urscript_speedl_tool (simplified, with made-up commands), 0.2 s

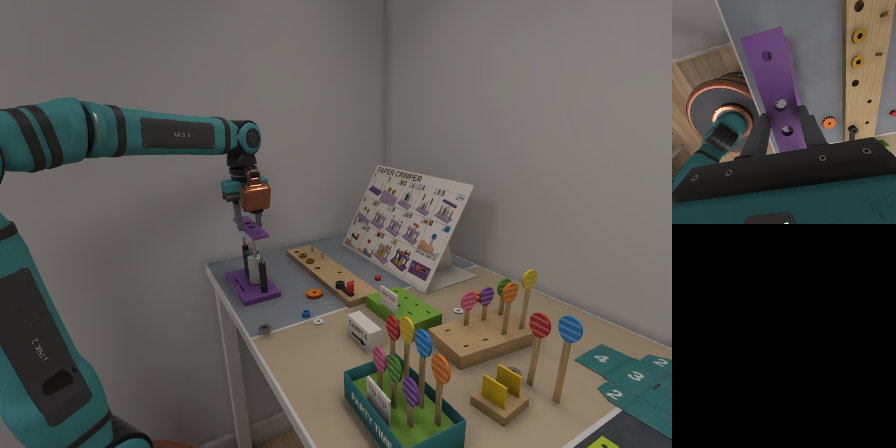R -239 303 959, 0 100 0, 88 0 48, 39. Base. Camera 1281, -1 31 95, 100 4 0

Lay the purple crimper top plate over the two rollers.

speedl(in_tool([0.002, 0.002, 0.051, 0.02, -0.02, -0.02]), a=5)
rq_move(183)
set_base([0.000, 0.000, 0.00])
